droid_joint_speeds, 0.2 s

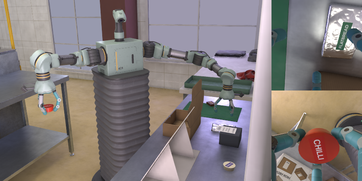R joints 110 72 -97 66 -136 129 -11, 448 -613 350, 0 0 -100, -75 67 0, 46, tips 0 -29 146, 29 18 146, -26 15 146. L joints 72 56 -85 63 -121 91 -33, 532 500 104, 0 0 -100, 97 -23 0, 106, tips 0 61 147, 53 -31 147, -53 -31 147. Torso joints 454. Base. Camera 1737 -876 846, -82 47 -32, 51 86 -3

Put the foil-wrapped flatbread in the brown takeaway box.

[0.00, 0.00, 0.00, -0.01, 0.00, 0.00, 0.00, 0.78, 0.000, 0.000, 0.000, 0.000, 0.000, 0.000, 0.000, 0.000, 0.000, 0.00, 0.00, 0.00, 0.00, 0.00, 0.00, 0.00, 0.25, 0.000, 0.000, 0.000, 0.000, 0.000, 0.000, 0.000, 0.000, 0.000, 0.000, 0.014, 0.052, -0.22]
